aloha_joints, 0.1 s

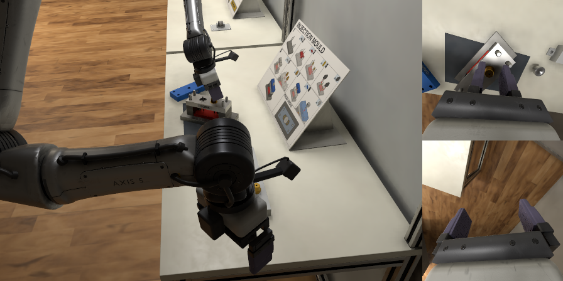R joints -20 35 11 115 38 -92 141, 308 -428 275, 8 4 -100, 71 -70 3, 94. L joints 11 53 -86 107 -3 -59 -75, 201 283 115, 29 8 -95, 28 -96 0, 29. Torso joints 754. Base. Camera 327 -777 738, -11 78 -61, 99 11 -4
[0.194, 0.922, -1.506, 1.873, -0.057, -1.032, -1.308, 0.31, -0.341, 0.603, 0.184, 2.007, 0.665, -1.601, 2.454, 1.00, 0.754, 0.000, 0.000, 0.000]

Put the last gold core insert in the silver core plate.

[0.245, 0.872, -1.535, 1.896, -0.031, -1.075, -1.419, 0.35, -0.342, 0.603, 0.185, 2.007, 0.665, -1.601, 2.454, 1.00, 0.753, 0.000, 0.000, 0.000]
